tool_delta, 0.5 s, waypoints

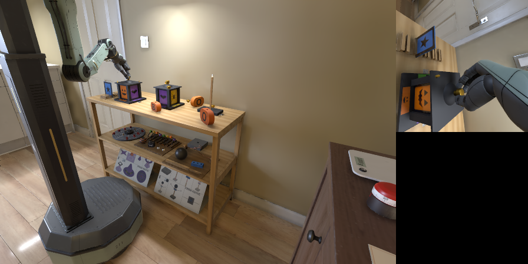R -514 227 1446, 45 88 13, -22 -3 97, 16, tips 19 39 148, 31 73 149, 8 74 149, -14 52 67. Base. Camera 1185, 1 42 91, 100 -3 0

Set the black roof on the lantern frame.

R485500474501500502506t500496500i500504500m500504500r500500500 B500500500
